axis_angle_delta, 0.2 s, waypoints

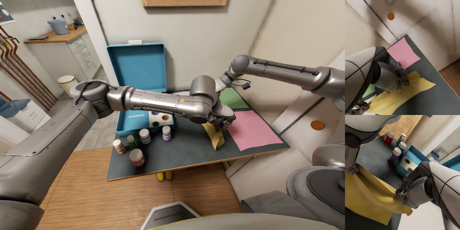R 544 -287 124, 0 2 -100, 3 100 2, 0, tips 18 48 132, 26 56 134, 6 59 135, -11 54 132. L 397 -282 123, 0 -1 -100, 3 100 -1, 0, tips 18 -46 133, 27 -57 137, 6 -63 133, -11 -56 132. Base. Head -12 46. Camera 134 -19 536, 68 -14 -72, -20 -98 0

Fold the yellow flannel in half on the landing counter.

right position: 0.0 -1.0 0.3; thumb: 0.1 1.4 -0.6; index: -0.2 -0.9 -0.4; middle: 0.0 -0.6 -0.3; ring: 0.0 0.1 0.0
left position: -0.1 -1.0 0.3; rotation: -1.00 0.03 -0.04 0.6; thumb: 0.2 -1.9 -0.8; index: -0.6 1.8 -0.7; middle: 0.0 0.2 -0.1; ring: 0.0 0.2 -0.1
base: 0.0 0.0 0.0
